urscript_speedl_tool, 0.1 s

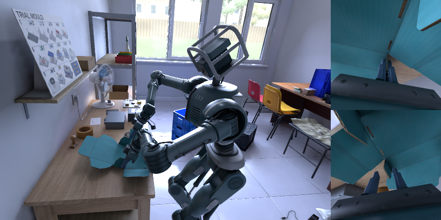R -175 617 1038, -49 87 -2, -8 -7 -99, 37. L -189 672 825, -54 84 -6, 10 -1 -100, 3. Base. Camera 703, 2 38 92, 100 -6 0

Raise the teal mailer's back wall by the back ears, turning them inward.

speedl(in_tool([-0.010, -0.004, -0.048, 0.24, 0.24, 1.16]), a=5) # right
rq_move(156) # right
speedl(in_tool([0.000, 0.000, 0.000, 0.00, 0.00, 0.00]), a=5) # left
rq_move(244) # left
set_base([0.000, 0.000, 0.00])
